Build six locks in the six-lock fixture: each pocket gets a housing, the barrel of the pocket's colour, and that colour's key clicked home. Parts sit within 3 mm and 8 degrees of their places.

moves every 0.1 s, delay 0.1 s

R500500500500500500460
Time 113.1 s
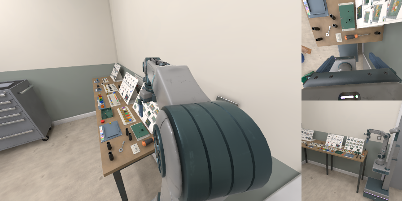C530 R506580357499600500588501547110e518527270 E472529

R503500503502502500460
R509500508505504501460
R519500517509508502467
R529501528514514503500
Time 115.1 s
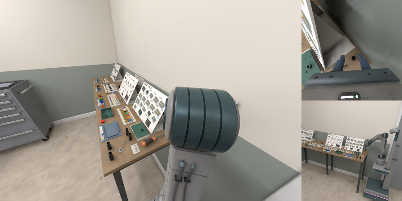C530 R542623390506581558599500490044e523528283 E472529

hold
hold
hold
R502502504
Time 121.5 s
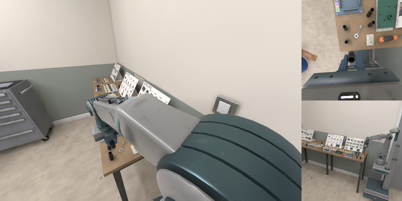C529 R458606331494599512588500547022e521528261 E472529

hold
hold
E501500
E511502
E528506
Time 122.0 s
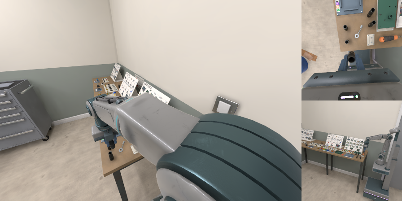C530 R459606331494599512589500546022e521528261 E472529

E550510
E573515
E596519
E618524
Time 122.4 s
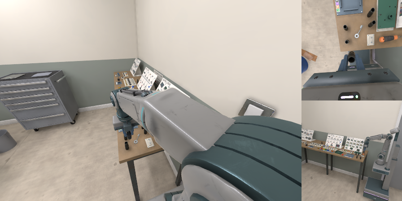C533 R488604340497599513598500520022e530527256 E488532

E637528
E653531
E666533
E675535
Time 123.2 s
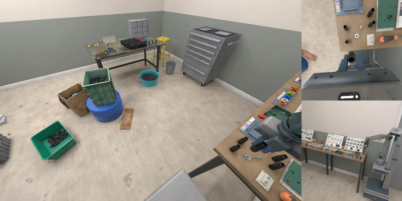C549 R614598261513599505534500406022e536520208 E569549

E669534
E656532
E641529
E623525
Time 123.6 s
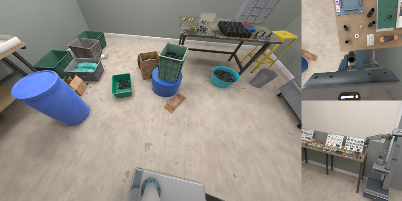C557 R609595185513599495466500406022e515518195 E610557

E603520
E580516
E556511
hold
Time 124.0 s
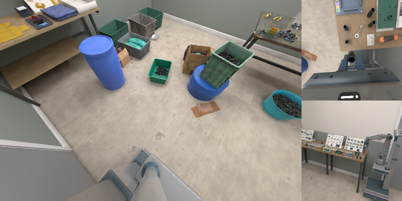C562 R583594150510599491433500426022e500516194 E632561

hold
hold
hold
hold
hold
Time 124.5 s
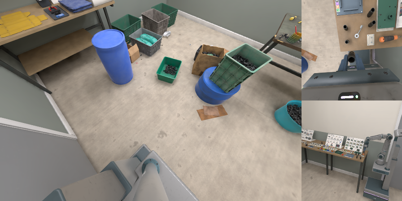C562 R579594147510599490429500430022e498516195 E635562

hold
E499500
E488499
E470497
E445494
E420491
E396488
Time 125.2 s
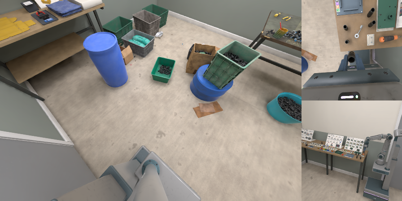C562 R591594158511599492440500420022e504516194 E627561

E374486
E355484
E340482
E329481
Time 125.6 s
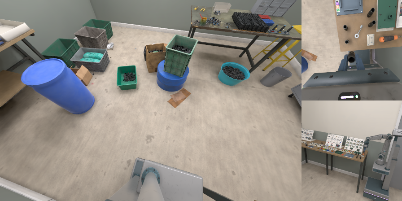C558 R617595213514599499491500400022e524517199 E595558

E323480
E321480
E324481
E332482
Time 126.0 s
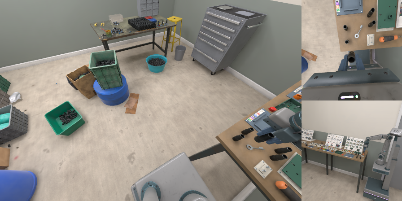C553 R598597295511599508562500422022e541519220 E551553

E343483
E359484
E378486
E401489
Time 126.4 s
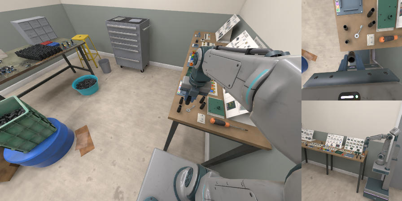C549 R537598339503599513597500478022e539521245 E513548

E426492
E453495
hold
hold
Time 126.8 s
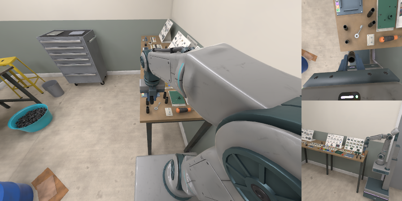C547 R502599343499599514600500509022e533521255 E495546

hold
hold
hold
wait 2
B496500503
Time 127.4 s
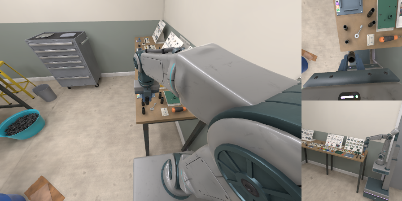C547 R500599343499599513599500511022e532521255 E493546

B487500511
B474499523
B461499535
R500499498501499500500 B451498543
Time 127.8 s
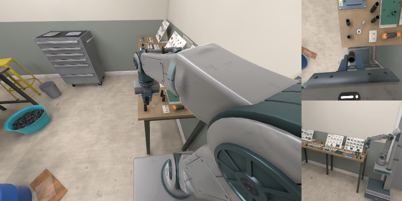C547 R500599343499599513599500511022e532521255 E493546

B443497549
B439497554
B437497554
R500500500 B439497552
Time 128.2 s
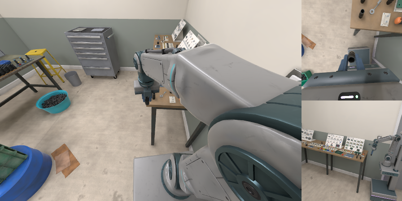C547 R500599343498599514599500512022e532521255 E493546

B443497549
B450498542
B460498533
B472499523
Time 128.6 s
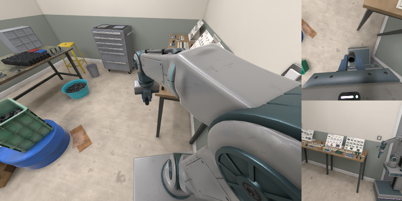C547 R499599343498599514599500512022e532521255 E493546

B485499512
R501500502 B497500504
B508500508
B517500519
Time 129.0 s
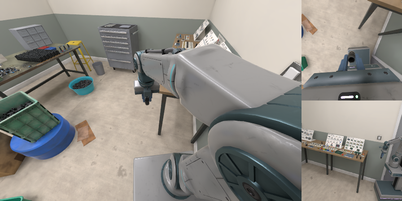C547 R500599343498599514599500512022e532521255 E493546

B526500531
B534501542
B541502551
R499500500 B548503558
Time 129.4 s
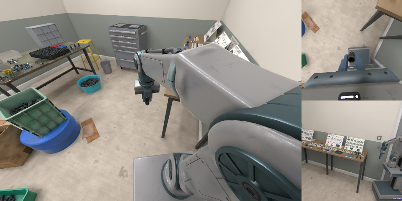C547 R500599343498599514599500512022e532521255 E493546

B554503563
B559504569
B563505574
B567505578
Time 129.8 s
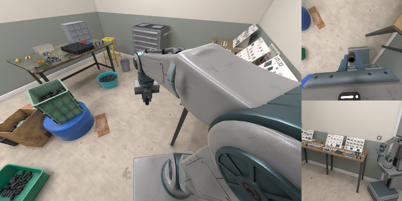C547 R499599343498599514599500512022e532521255 E493546

B569505578
B570506580
R499500500 B571506581
B570506578
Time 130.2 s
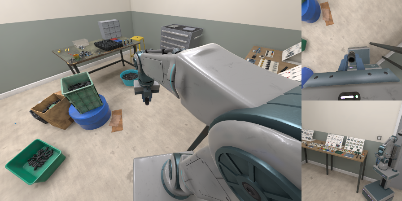C547 R499599343498599514599500512022e532521255 E493546

B567505574
B564505571
B560505567
B555504562
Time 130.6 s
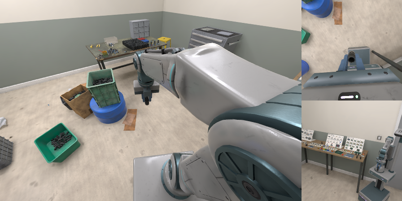C547 R499599343498599514599500512022e532521255 E493546

B549503553
B542503545
R501500500 B534502538
B526502529
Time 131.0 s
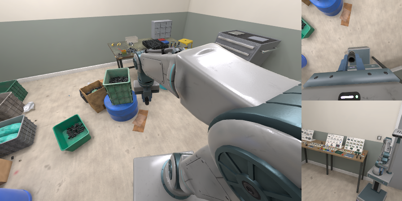C547 R499599343498599514599500512022e532521255 E493546

B518501518
B510501509
R501499499 B504501501
B504501498
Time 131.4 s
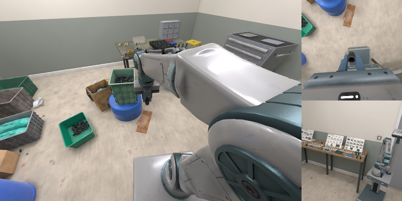C547 R500599343498599514599500512022e532521255 E493546

R500500500500501500500 B508501493
B513501488
R500500501 B517501481
B522500475
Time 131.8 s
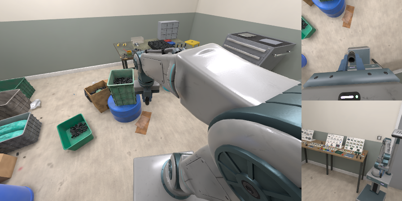C547 R500599343499599514599500511022e532521255 E493546

B527500468
R501500501 B531500462
B535499457
B539498452
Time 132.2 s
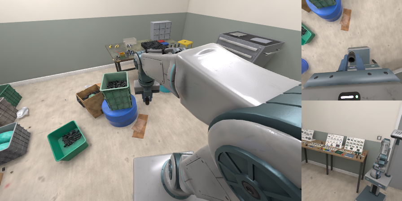C547 R500599343499599514599500511022e532521255 E493546

B543498449
B546497447
B550497444
B553496441
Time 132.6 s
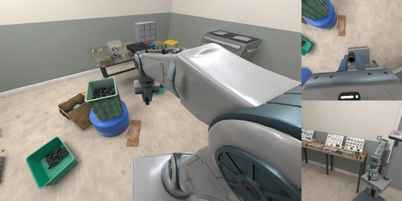C547 R500599343499599514599500511022e532521255 E493546

B557496440
B560495437
R501500501 B562495436
B564494435
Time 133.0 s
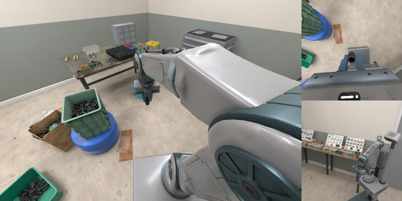C547 R500599343499599514599500511022e533521255 E493546

B567494435
B570494434
B571494434
B572494433
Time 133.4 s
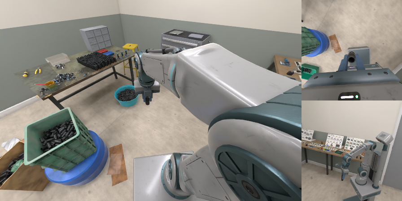C547 R500599343499599514599500511022e533521255 E493546

B573494432
B574494430
B575494429
B576494429
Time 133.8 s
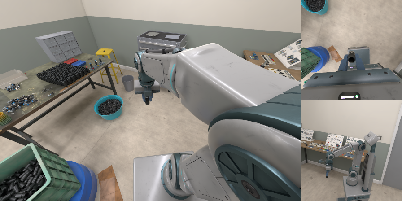C547 R500599343499599514599500511022e533521255 E493546

B576494429
B575494429
B575494430
B574494430
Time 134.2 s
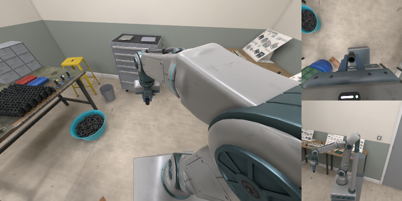C547 R500599343499599514599500511022e533521255 E493546

B573494431
B572494433
B571495436
B569495438
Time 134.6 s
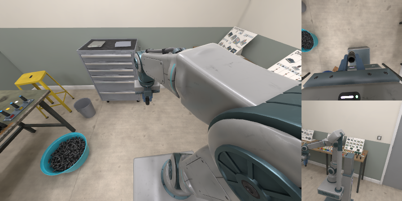C547 R500599343499599514599500511022e533521255 E493546

B567495439
B564496441
B562496445
B559497448
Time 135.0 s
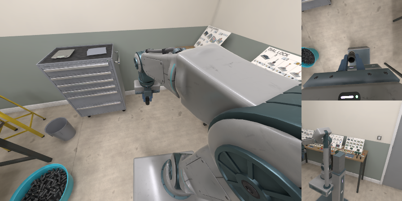C547 R500599343499599514599500511022e532521255 E493546

B557497450
B554498453
B550498455
B547498459
